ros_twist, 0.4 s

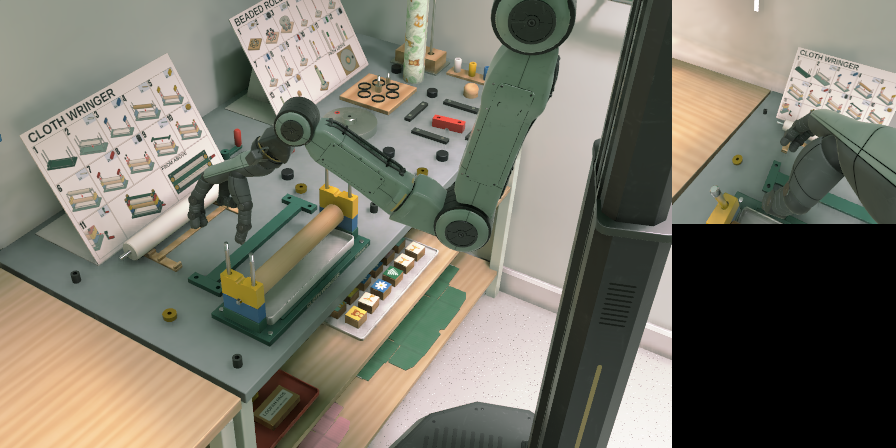R 591 47 158, 8 37 -92, 93 -35 -6, 81, tips 20 8 149, 30 108 150, 8 108 150, -13 48 80. Base. Camera 112 1189 1119, 17 -77 -62, -98 -22 0

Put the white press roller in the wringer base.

twist: {linear: {x: 0.153, y: -0.158, z: -0.054}, angular: {x: -0.28, y: 0.20, z: 0.02}}
gripper: {position: 0.061}
thumb: {thumb_x: 0.000, thumb_y: 0.013, thumb_z: 0.000}
index: {index_x: 0.001, index_y: -0.018, index_z: -0.001}
middle: {middle_x: 0.000, middle_y: -0.021, middle_z: 0.000}
ring: {ring_x: 0.000, ring_y: 0.000, ring_z: 0.000}
cmd_vel: {linear: {x: 0.000, y: 0.000}, angular: {z: 0.000}}
